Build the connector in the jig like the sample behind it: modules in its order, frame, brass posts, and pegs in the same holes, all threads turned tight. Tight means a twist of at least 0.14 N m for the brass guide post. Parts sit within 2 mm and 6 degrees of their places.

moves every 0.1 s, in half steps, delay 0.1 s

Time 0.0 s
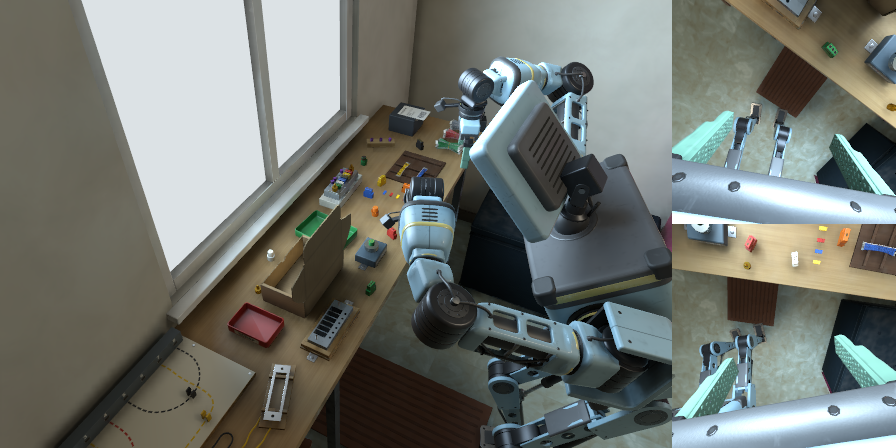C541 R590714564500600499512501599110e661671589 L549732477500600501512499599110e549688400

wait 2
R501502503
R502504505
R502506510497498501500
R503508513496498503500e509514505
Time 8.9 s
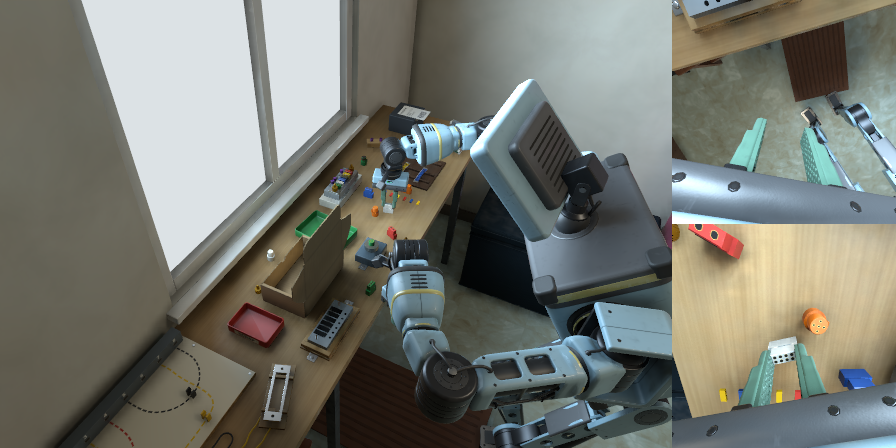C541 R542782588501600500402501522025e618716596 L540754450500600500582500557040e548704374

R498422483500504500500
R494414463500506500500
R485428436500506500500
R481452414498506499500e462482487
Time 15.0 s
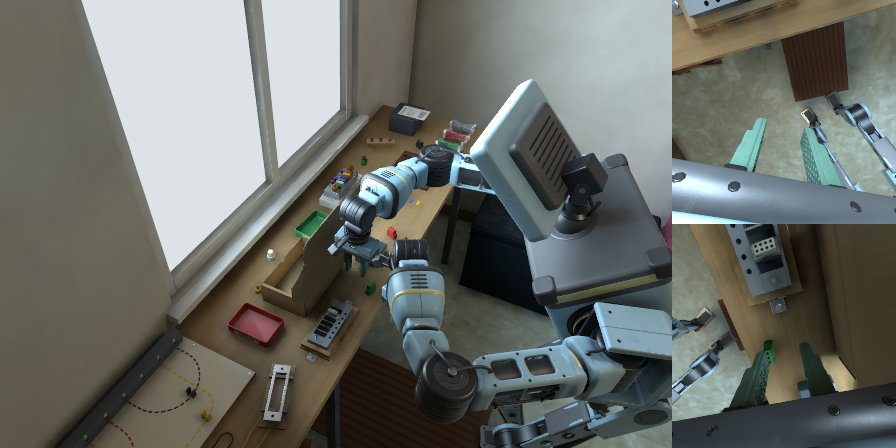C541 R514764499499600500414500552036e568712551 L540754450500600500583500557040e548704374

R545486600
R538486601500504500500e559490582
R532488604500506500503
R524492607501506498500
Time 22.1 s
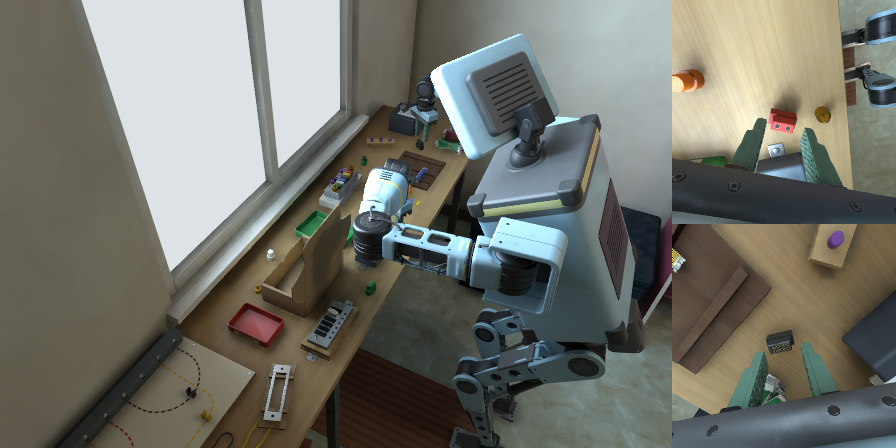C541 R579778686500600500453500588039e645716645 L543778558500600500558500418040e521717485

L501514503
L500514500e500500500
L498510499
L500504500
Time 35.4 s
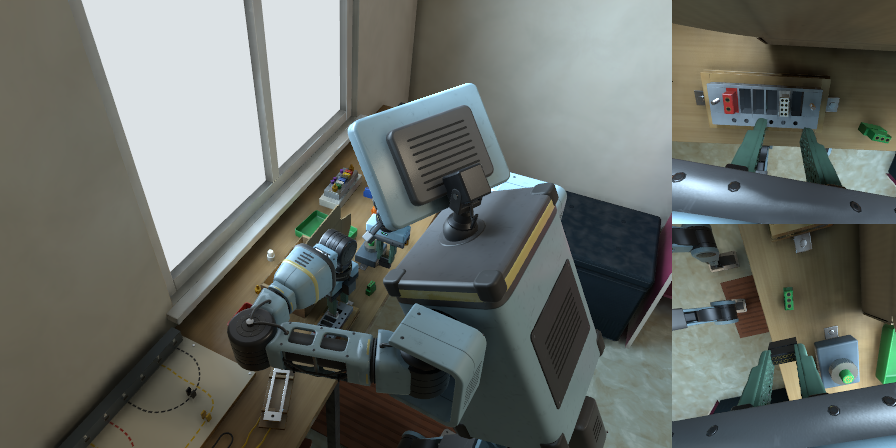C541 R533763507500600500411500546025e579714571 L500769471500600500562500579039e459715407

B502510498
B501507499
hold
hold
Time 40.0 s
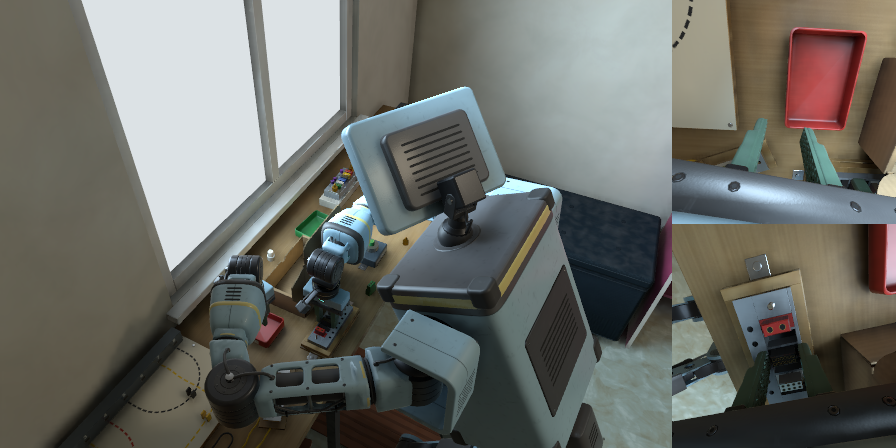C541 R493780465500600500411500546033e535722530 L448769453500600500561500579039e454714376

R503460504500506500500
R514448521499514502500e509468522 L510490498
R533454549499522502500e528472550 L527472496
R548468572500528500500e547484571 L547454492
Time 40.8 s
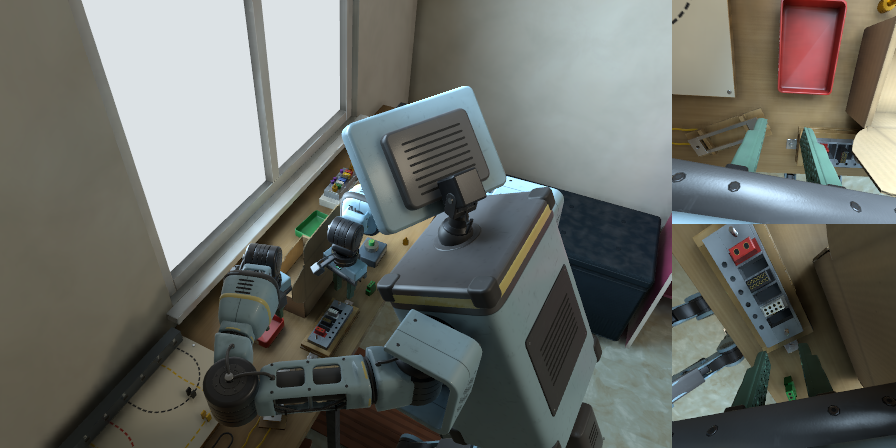C541 R506769484499600500427499568036e549716549 L462758451500600501561500579039e454709374

R555496589500530500500 L599510504e497500532
R554496593500532500500 L597514521e495500554
R550496595501532498500 L592516536e497502575
R542498598501530498500 L584516550498498499500e500506592
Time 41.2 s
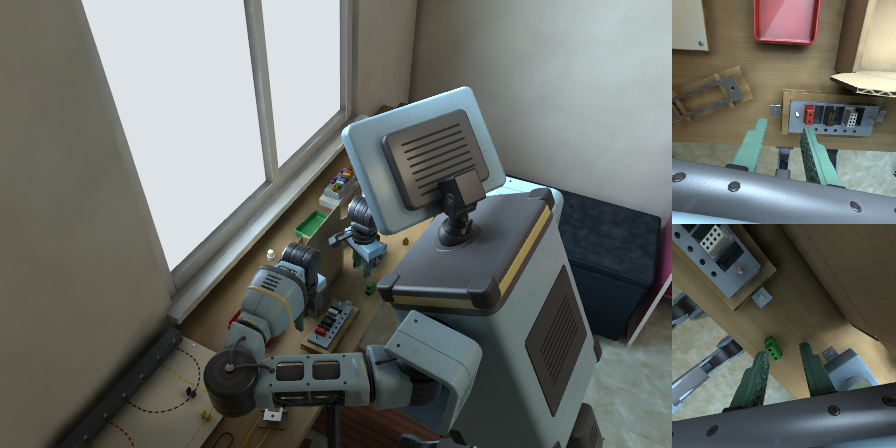C541 R518768503499600500445500583036e568716563 L483759452500600500561500579039e453708380

R535498599500530500500 L576516562e506508602
R531500601500530500500 L568518573e513510606
R526496603500530500500 L562514581e522508606
R521500603501530498503 L556516583e528510600
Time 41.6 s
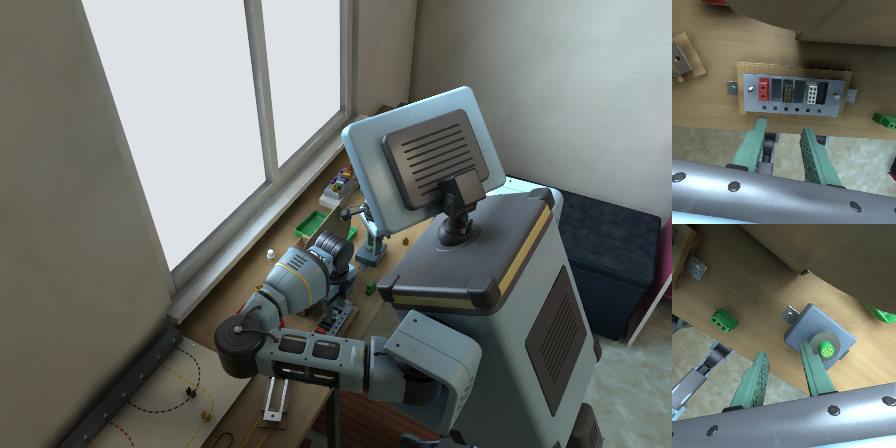C541 R526767525499600500465500594036e589715571 L500762464500600499561501580039e455710402

R516502605501530498500 L555516585e534510596
R513502606500530500500 L554516584e540510593
R511500605500530500500 L554514584e544508585
R511502605502530501500 L553520581e547510578
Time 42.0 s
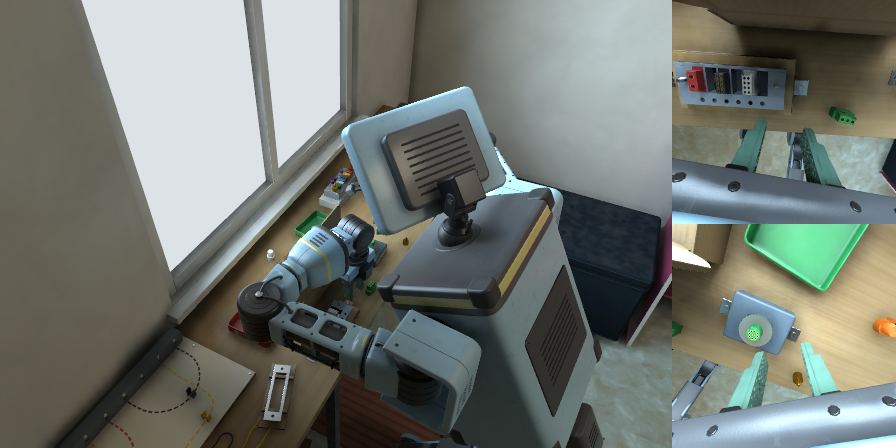C541 R530767548499600500487500599039e604714573 L512766483500600499561501580039e463712424

R511502605502530501500 L548530574
R511502605500530500500 L536540557
R511502605500530500500 L521548533
R511502605502530501500 L507542513
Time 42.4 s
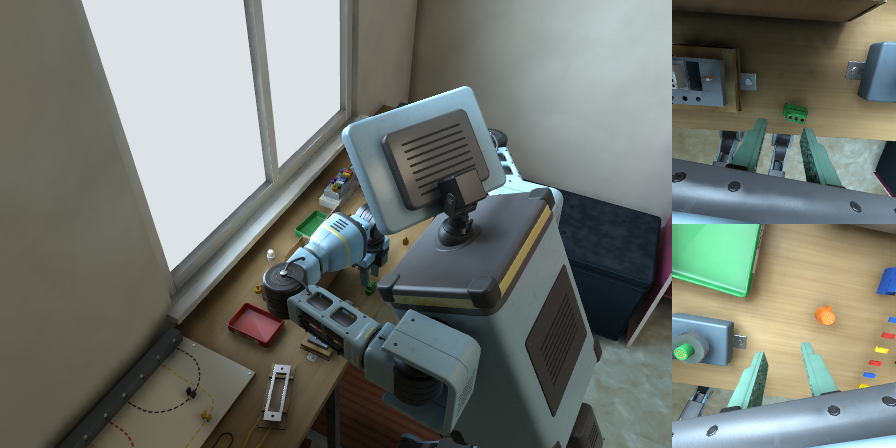C541 R532768571499600500510500599039e610714573 L523772498500600499561501580039e473715439

R511502605503530499500 L501520503
R511502605501530498500e491494500 L500504500
R511502605500530500500e479494501
R510502604502530501500e473498500
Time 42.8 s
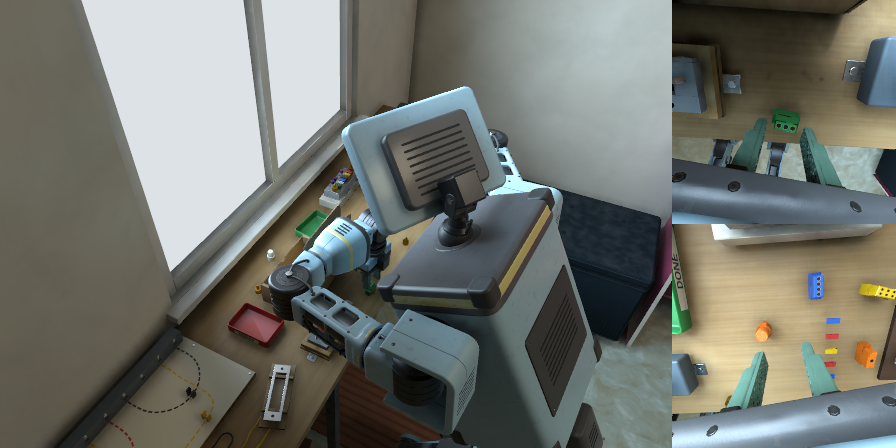C541 R535769593500600500533500595039e610714573 L524778500500600499561500579039e475719440

R510504604502530501500e462500500
R511510598502530501500e455502500
R510514590502528501500
R506522575502524501500
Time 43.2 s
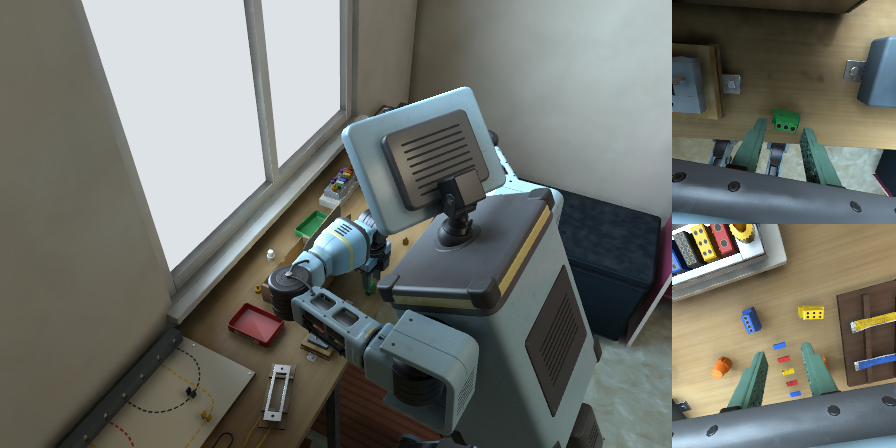C541 R537770616500600500553500585039e602713573 L524778500500600499561500579039e475719440

R503540547501520498500
R500544522501516498500
R498528508
R499508502502502501500
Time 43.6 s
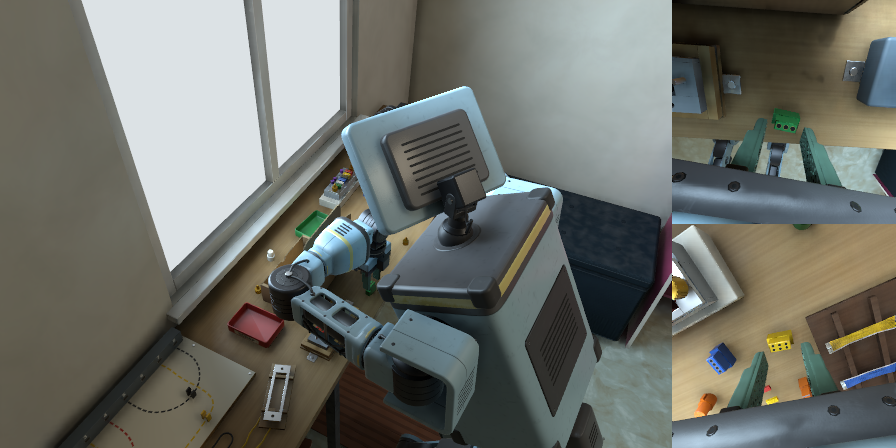C541 R539777627500600500566500575039e592716572 L523778500500600500561500579039e475719440

hold
hold
L499508502
L498514504500498500496
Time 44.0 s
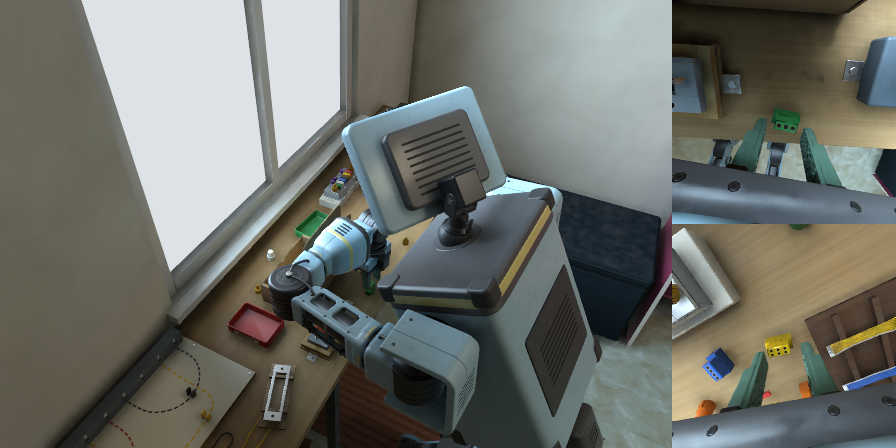C541 R539778628500600501567500574039e592717572 L524777500500600500561500579039e475719440

L501516503
L501514503
L500510500
hold
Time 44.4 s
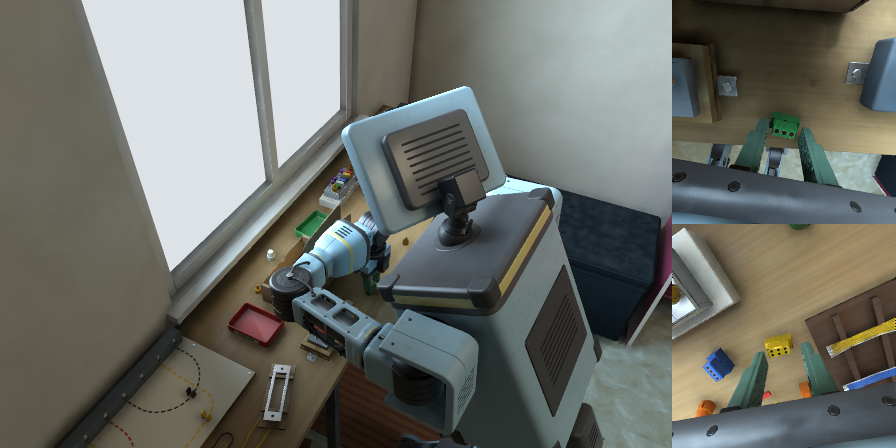C541 R539778628500600501567500575039e592717572 L523781500500600499560500580035e475720441

L500502500
L500500500500500500465
L500500500
hold
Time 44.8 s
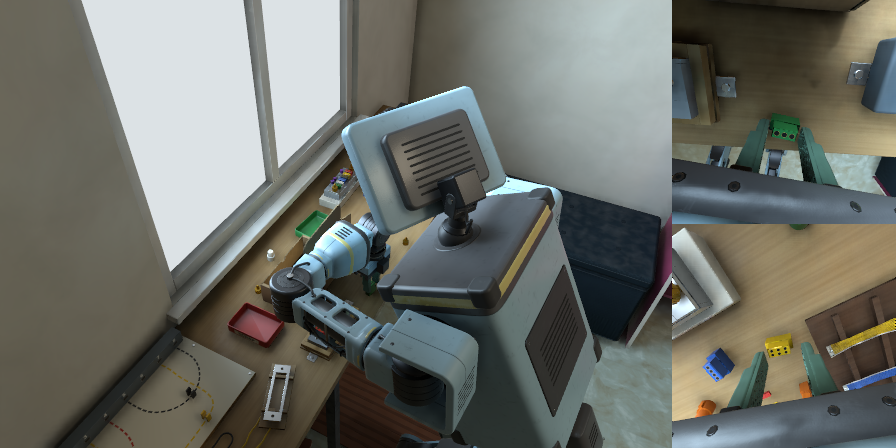C541 R539778628500600501567500575039e592717572 L523781500500600499560500580027e475721441

hold
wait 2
L500484500500506500500
L500468500500512500500
L498460499500522500500
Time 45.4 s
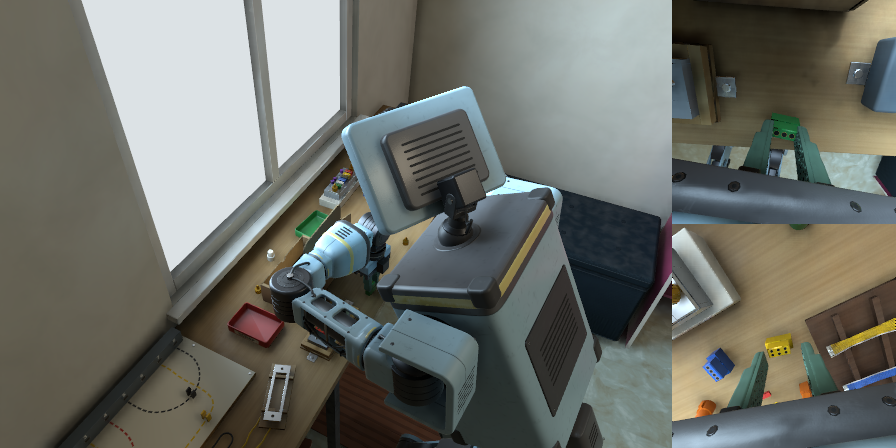C541 R539778628500600501567500575039e592717572 L523780500500600500561500579025e475720441

L496462498500530500500
L496460495500534500500e495472497
L495460493500536500500e492470494
L490462488500536500500e489474490
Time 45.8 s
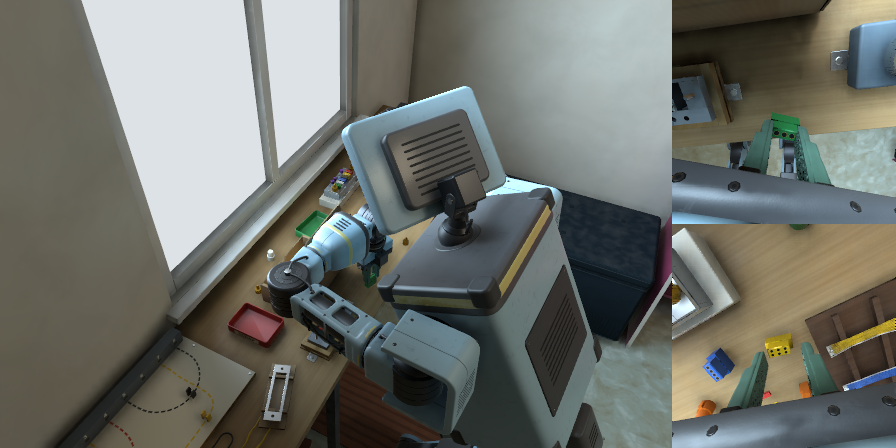C541 R539778628500600501567500575039e592717572 L523771500500600500576500565025e474715440

L487466486500536500500e489480487
L482470482500536500500e485484481
L480474478500534500500e480486474
L477480475498534499500e480488474
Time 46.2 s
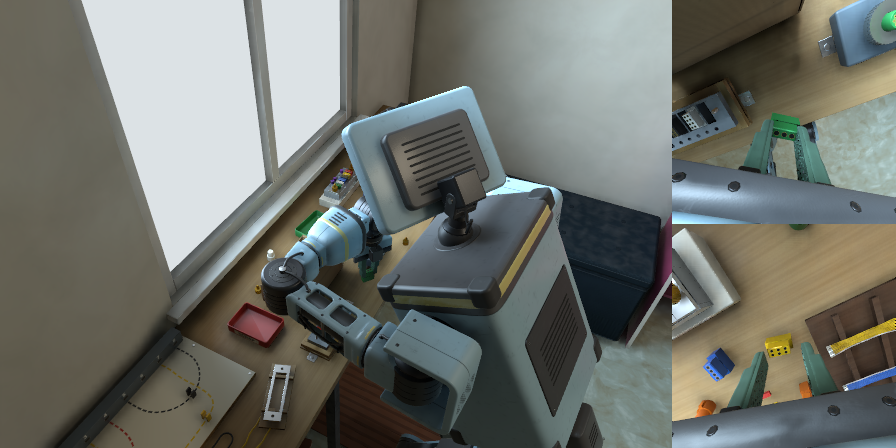C541 R539778628500600501567500575039e592717572 L520764497500600500591500542025e471710437

L475484474498536499500
L473488473500536500500
L473492470500534500500
L473498470500534500500
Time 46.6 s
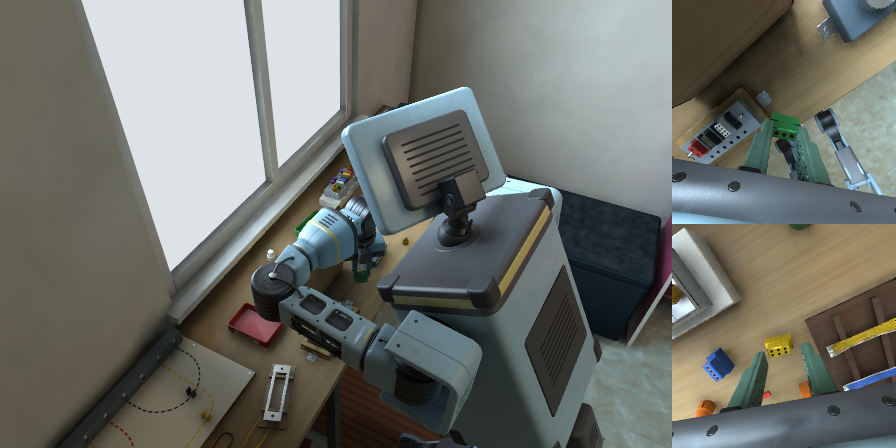C541 R539778628500600501567500575039e592717572 L515760491500600500599500516025e467708431

L473500470500536500500
R500500500 L473500470498536499500
L472500472498534499500
L473500470500534500500
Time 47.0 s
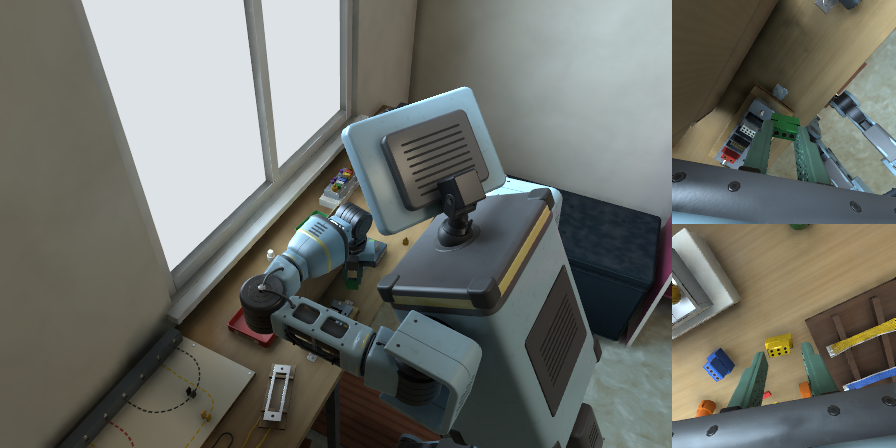C541 R539778628500600501567500575039e592717572 L509760485500600500599500489025e462709423

L473500470500534500500
L473500470500534500500e484496460
L473504473500532500500e487496464
L476518485500522500500
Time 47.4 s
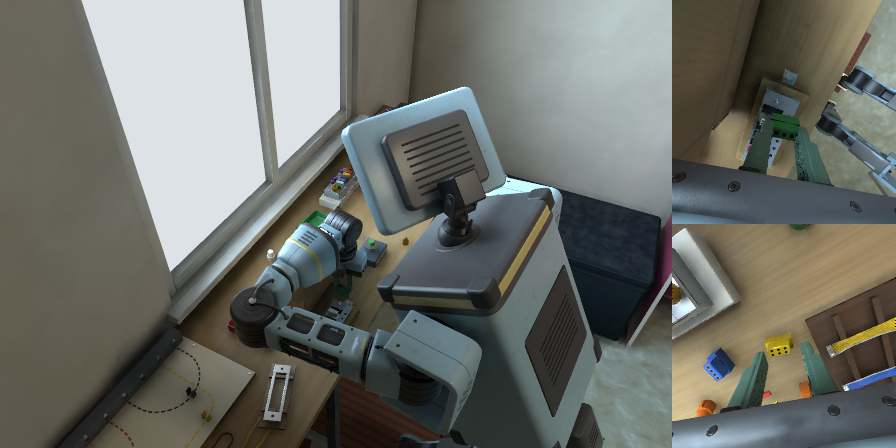C541 R539778628500600501567500575039e592717572 L503760478500600500593500464025e459709415

L480534499500512500500
L486544506
L490544506
L495526502500500500500
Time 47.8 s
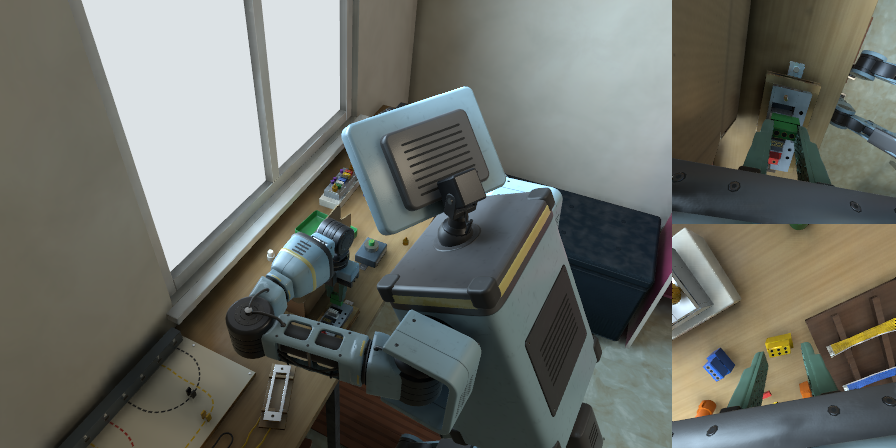C541 R539778628500600501567500575039e592717572 L498766477500600500589500454025e457713411

hold
L500500500
hold
hold
hold
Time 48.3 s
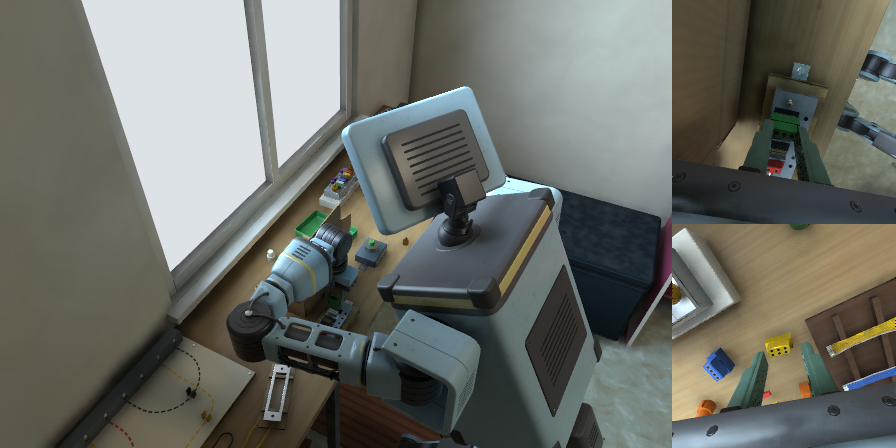C541 R539778628500600501567500575039e592717572 L497770477500600500589500454025e458714411

R496502495 L502502501
R493504492 L504504500
R494510495 L504512500500502500500
R498514499500500500496 L502518501
R500516500 L500518500
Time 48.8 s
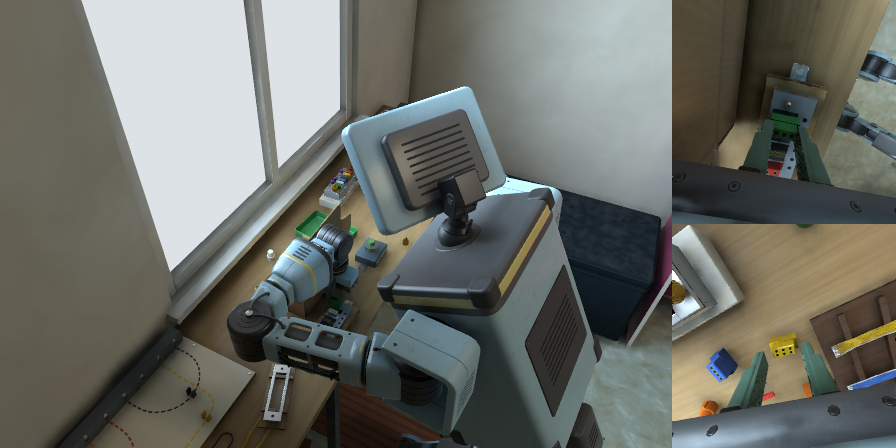C541 R538779627500600501567500575039e592717571 L498771477500600500588500453025e458715412

R500514500 L500512500
R500510500 L500510500
R500506500 L500510500
hold
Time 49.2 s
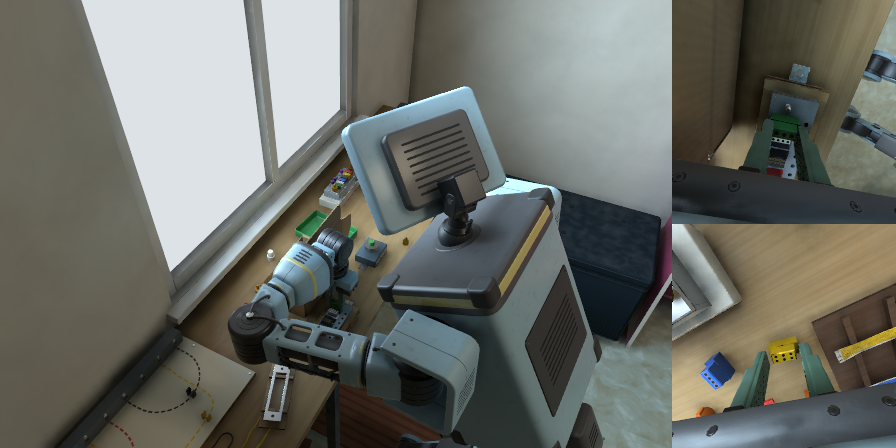C541 R538782627500600500567500575035e592719571 L498774477500600500588500453025e458717412

L500502500
R500500500500500500465
hold
hold
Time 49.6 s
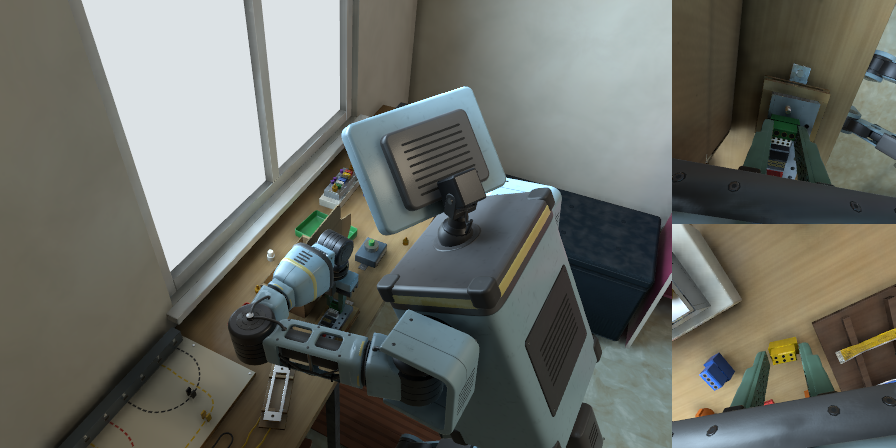C541 R538782627500600501567500575032e592719571 L498775477500600500588500453025e458718412

hold
L500502500
L500510500
L500518500
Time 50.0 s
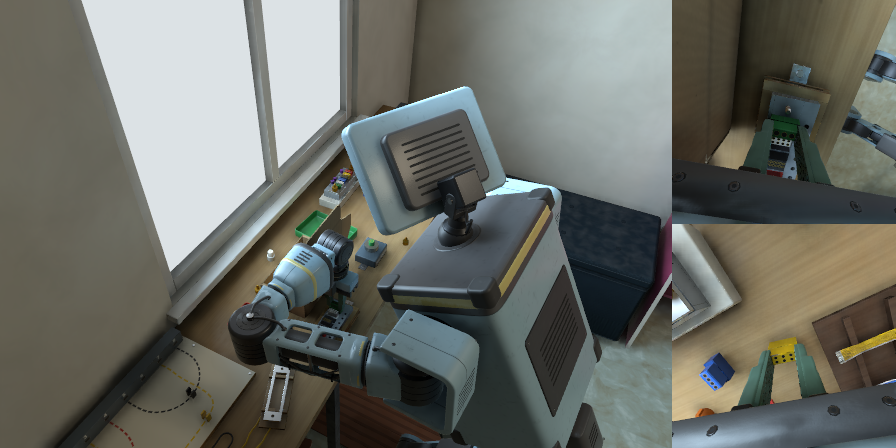C541 R538782627500600500567500575025e592719571 L498775477500600500588500453025e458718412

L500520500
L500516500
hold
L499506502
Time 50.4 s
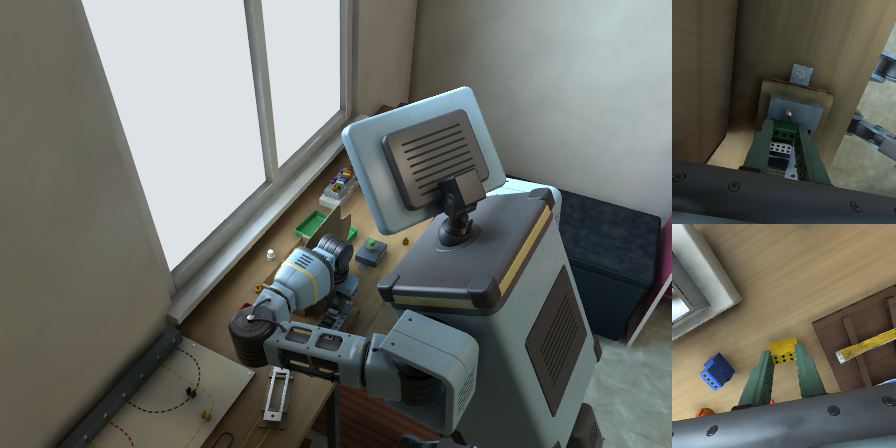C541 R538782626500600501567500575025e592719571 L498778477500600500588500453025e458720412

hold
hold
L499506502500500500510
L499506502500500500508
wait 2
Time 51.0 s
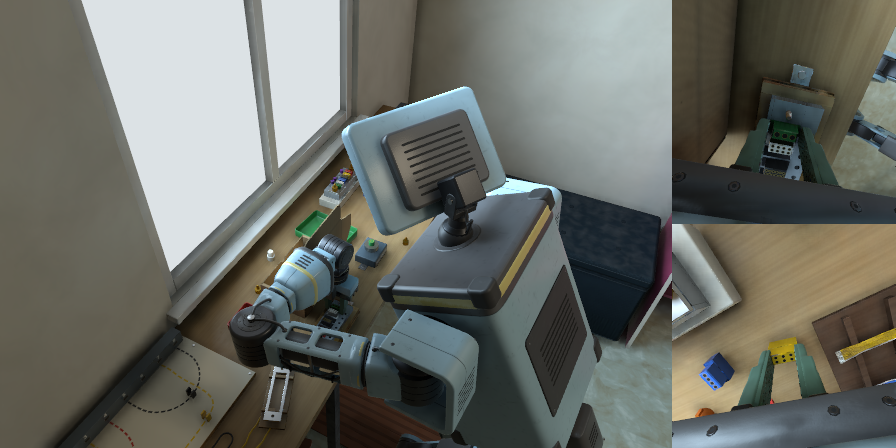C541 R538782626500600500567500575025e592719571 L498779478500600500588500453033e458720412

R500486500500498500500 L503486499
R501460498500494500500 L505466496
R498434486500486500500 L508452488500498500500e496470495
R497420467500478500500 L509450478e493466487
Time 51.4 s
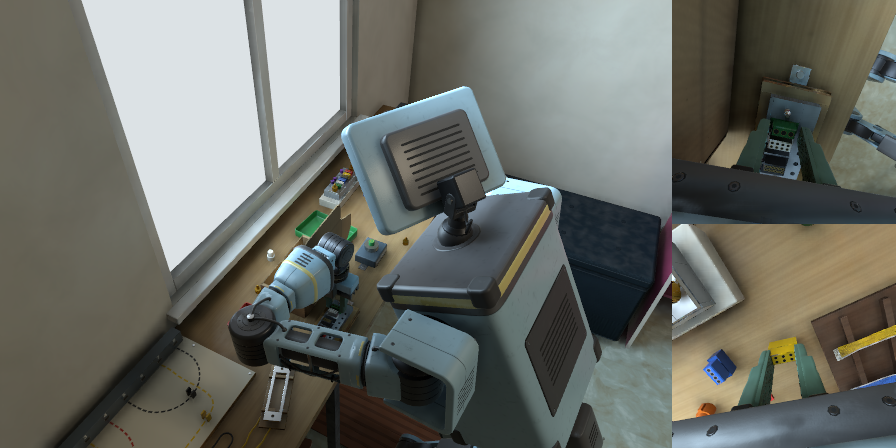C541 R538778626500600501565500576025e592717572 L498776477500600500588500453033e458718412

R495426444500472500500 L503462454500494500505
R492448419500472500500e553476507 L489484425500488500500
R489470404498472499500 L473498403500486500508
R488486397498470499500 L463502398498484499500
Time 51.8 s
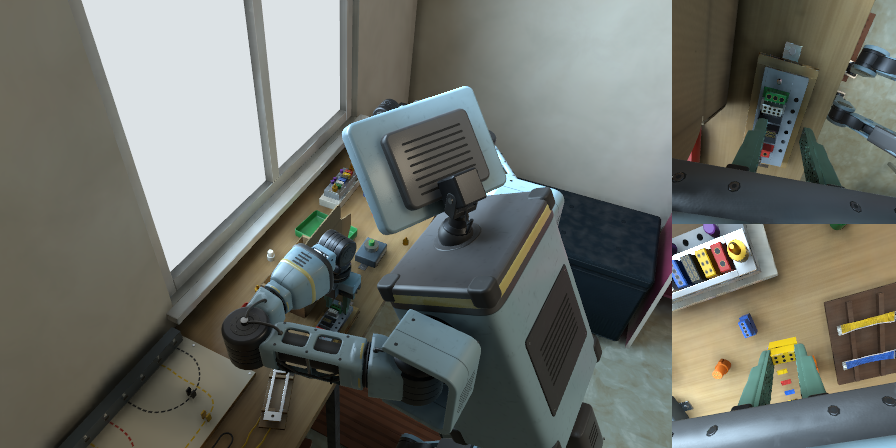C541 R536763615499600501550499587025e602711573 L499768468500600500590500457038e455713403

R489494395498470499500 L455502400498484499504
R490498396498472499500 L448502404500484500500
R489498395497472501500 L441502409500484500505e514492372
R488496393497470501500 L432502413498484499500e524490380
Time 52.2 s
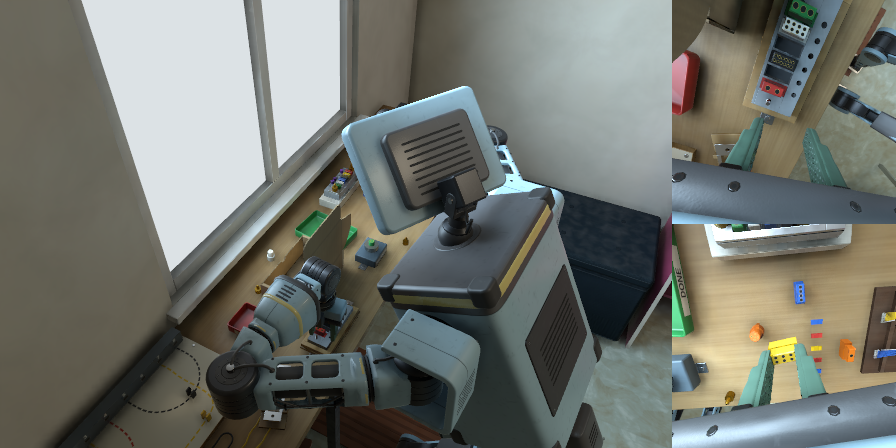C541 R534761593500600501529499596025e609711573 L489768446500600500595500469046e454714377

R488496393498470499500 L428502418498484499503e533494389
R487498394498472499500 L426504421498484499500e538496396
R487498394498472499500 L429514428500484500500e539496415
R489498395500470500500e473494500 L440534438499486502500
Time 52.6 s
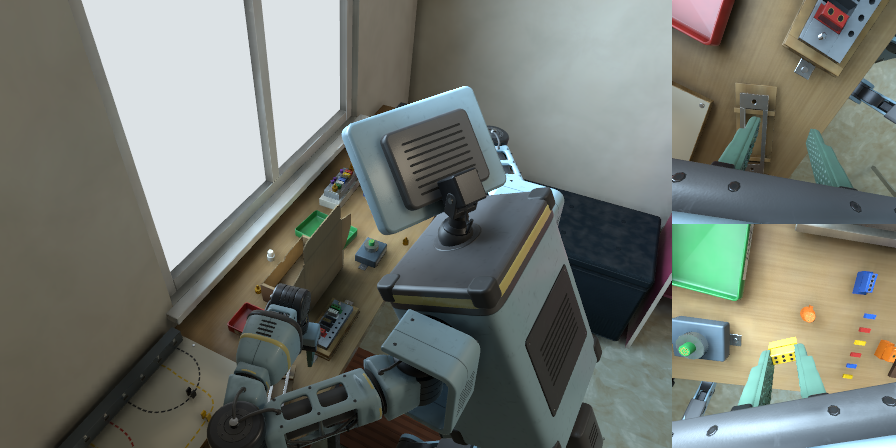C541 R532760570499600501508499600025e609711573 L473769428501600500598499480054e460712352

R489496395500470500500 L458550456499486502500
R488494397498472499500 L476558476499488502500
R488498397498472499500 L489546490500492500500
R483498397500470500500 L496522498
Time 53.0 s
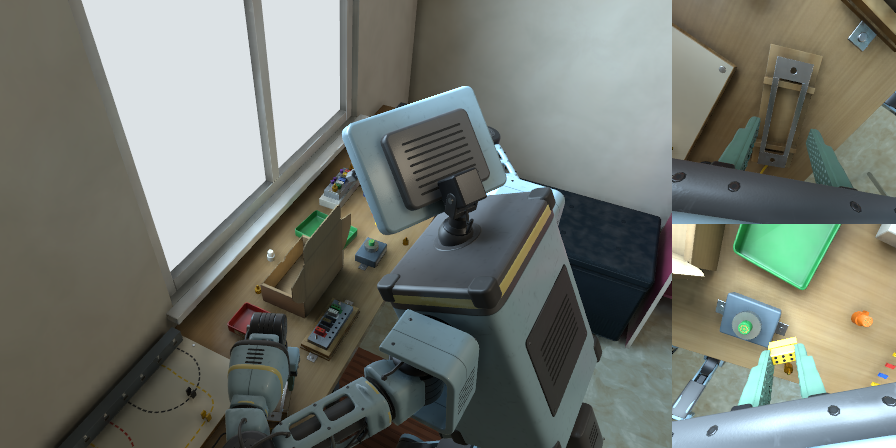C541 R530759547500600501486499599025e602711573 L464779418500600500600500491054e466714341

R480500395500470500500e430498491
R474504397498472499500e421496484
R469504399498472499500
R463504402499472502500
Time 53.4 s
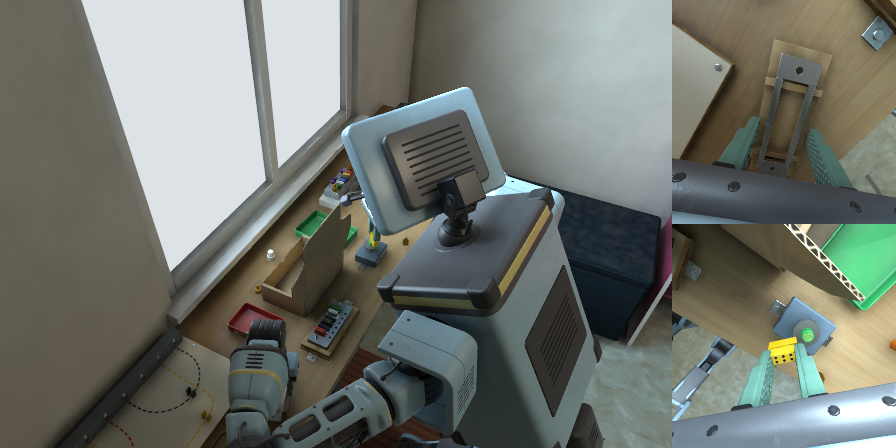C541 R525759524500600501465499594025e587711571 L463781417500600500600500492054e466715341

R460508403499472502500
R455506405498470499500
R451504407500470500500e405498444
R447504410500472500500e413496442
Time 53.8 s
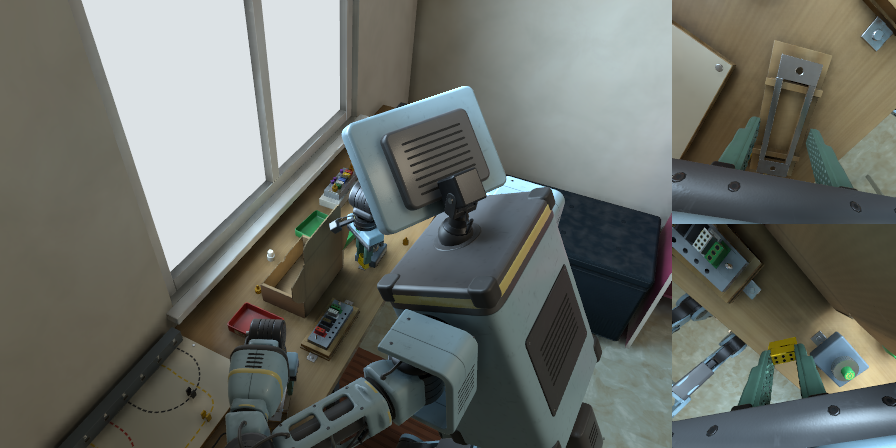C541 R517761503500600500445500583025e566712562 L463781418500600500600500492054e466715341

R445504411499472502500e418498436
R445504411499470502500
R445506411500470500500
R445506411500472500500
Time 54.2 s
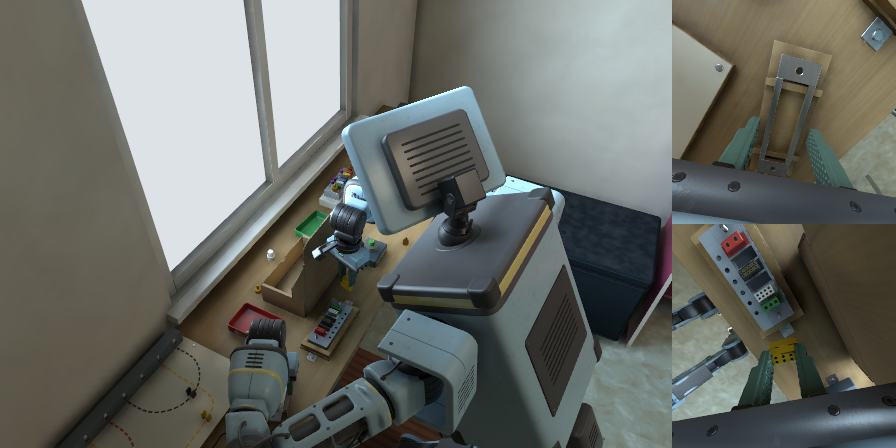C541 R505762483500600500428500569025e548712548 L463781418500600500600500492054e466715341

R447510414499472502500
R451520421499472502500
R463534441499478502500
R480546469500486500500e486518470
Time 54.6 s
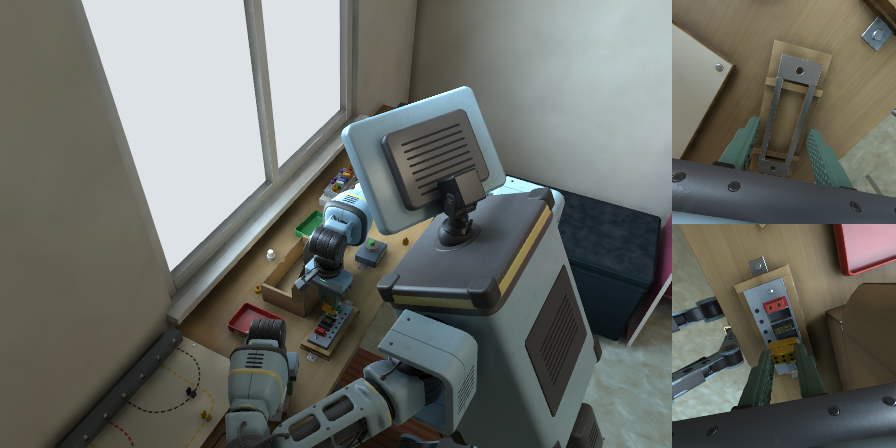C541 R493764465500600500415500552025e534713531 L463781418500600500600500492054e466715341

R495542493500492500500e497514492
hold
R502504501
R500500500
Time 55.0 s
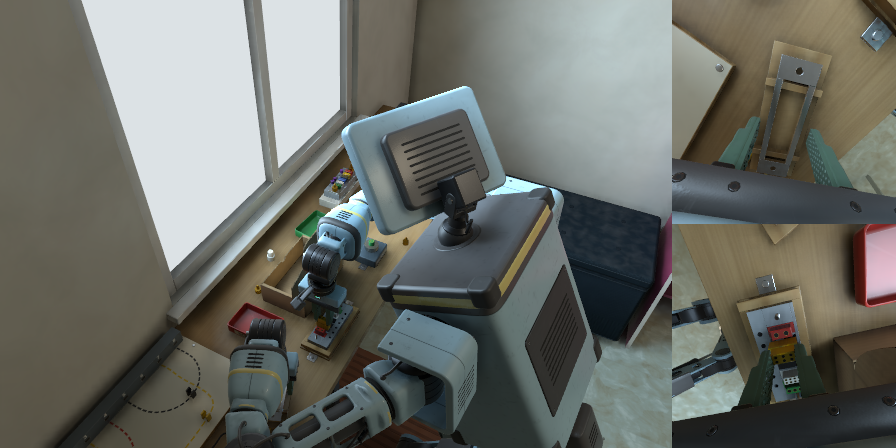C541 R491772461500600500411500546025e533716526 L463781418500600500600500492054e466715341

hold
R500502500
R500508500
R500510500
R500510500
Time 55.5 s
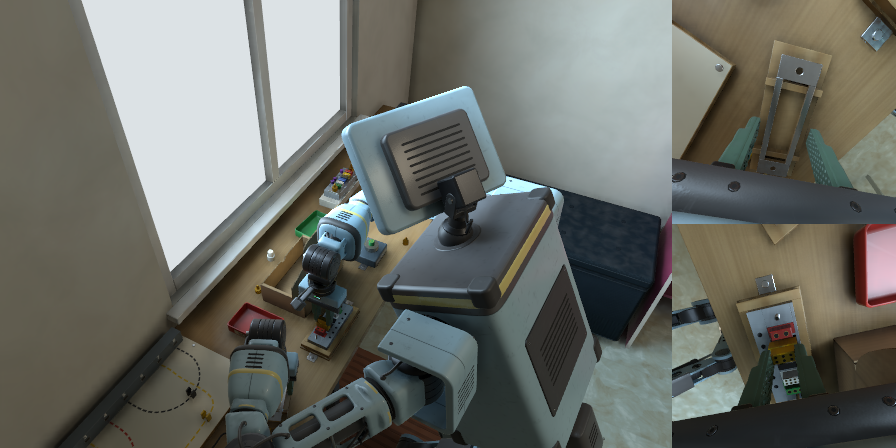C541 R491772461500600500411500546025e533717526 L463781418500600500600500492054e466715341

R499510502
R499510502
R500514500
R500520500
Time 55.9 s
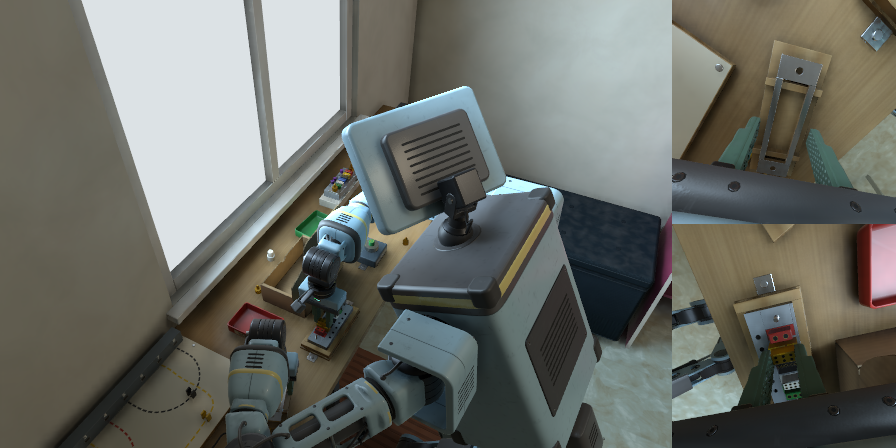C541 R491775461500600500411500546025e533718526 L463781418500600500600500492054e466715341

R500520500
R502518501
R500512500
hold
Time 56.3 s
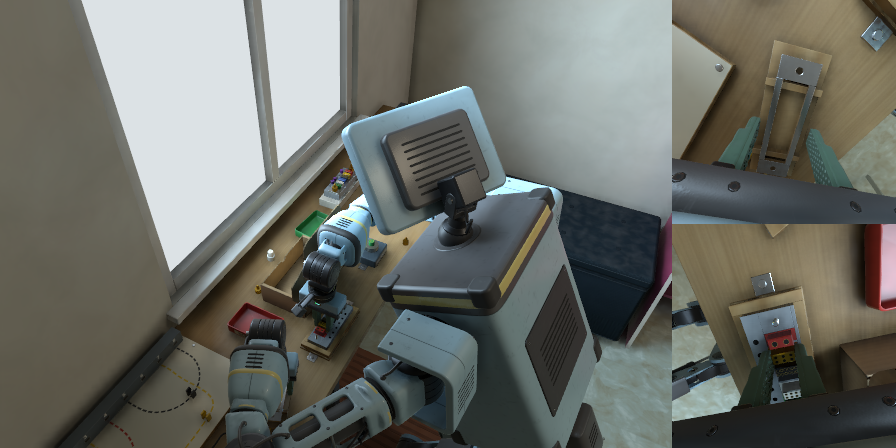C541 R491779461500600500411500546025e533720526 L463781418500600500600500492054e466715341

R500504500
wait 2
R500504500500500500510
R500504500500500500508
hold
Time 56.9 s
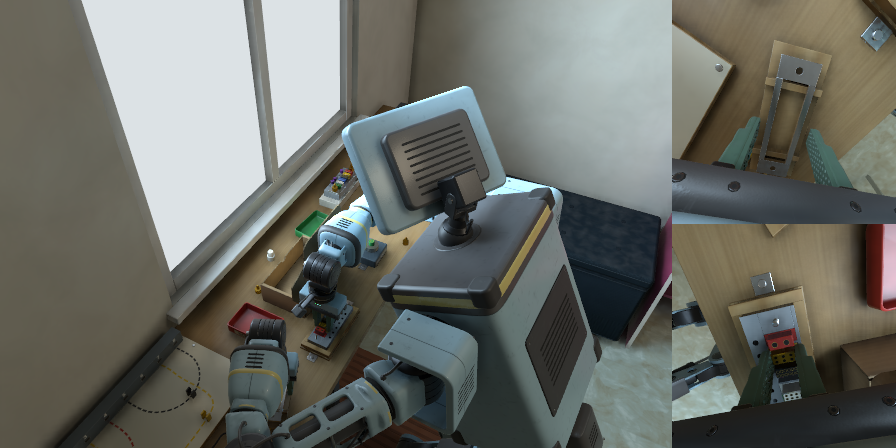C541 R491779461500600500411500546027e533721526 L463781418500600500600500492054e466715341

hold
R502486501
R504460502
R515448519
